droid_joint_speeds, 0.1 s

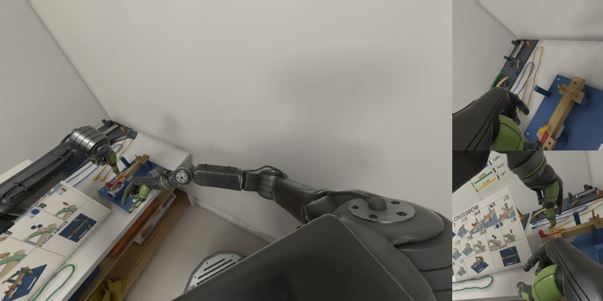R joints 41 12 -66 86 76 -29 35, 414 192 114, -42 79 -44, 88 48 2, 10, tips 15 29 124, 15 64 126, 7 43 74, -10 40 66, -21 39 60. L joints 70 36 -74 87 40 -86 62, 587 230 133, -12 14 -98, -95 -30 7, 30, tips 15 -16 125, 15 -78 125, 7 -44 74, -10 -40 66, -21 -39 60. Torso joints 458. Base. Head -24 49. Camera 95 -30 625, 60 -27 -75, -41 -91 0

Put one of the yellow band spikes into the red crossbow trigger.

[0.00, 0.00, 0.00, 0.00, -0.01, 0.00, 0.01, 0.90, 0.000, 0.000, 0.000, 0.000, 0.000, 0.000, 0.000, 0.000, 0.000, 0.000, 0.000, 0.000, 0.000, 0.000, 0.000, 0.15, -0.32, -0.19, -0.37, 0.03, -0.28, -0.43, 0.82, 0.000, -0.033, 0.000, 0.000, 0.040, 0.000, 0.000, 0.000, 0.000, 0.000, 0.000, 0.000, 0.000, 0.000, 0.000, 0.000, 0.000, 0.000, 0.00, 0.00, 0.00]
